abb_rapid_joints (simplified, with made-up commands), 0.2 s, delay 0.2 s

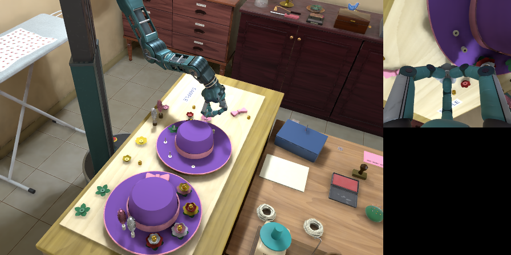R joints 50 34 74 22 -73 146, 457 -389 78, 1 -1 -100, -96 28 -1, 12, tips 0 -13 136, 13 7 136, -13 7 136. Torso joints 774. Base. Camera 211 -1465 1001, 11 73 -68, 99 -10 5
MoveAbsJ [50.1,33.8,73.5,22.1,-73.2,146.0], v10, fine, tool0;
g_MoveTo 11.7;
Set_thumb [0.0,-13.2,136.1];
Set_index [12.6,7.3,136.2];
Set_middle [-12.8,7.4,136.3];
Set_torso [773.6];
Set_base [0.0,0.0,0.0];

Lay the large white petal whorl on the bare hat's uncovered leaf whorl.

MoveAbsJ [61.4,31.8,85.0,29.7,-88.9,136.5], v300, fine, tool0;
g_MoveTo 0.0;
Set_thumb [0.0,-9.3,133.1];
Set_index [5.6,3.3,131.2];
Set_middle [-5.8,3.4,131.3];
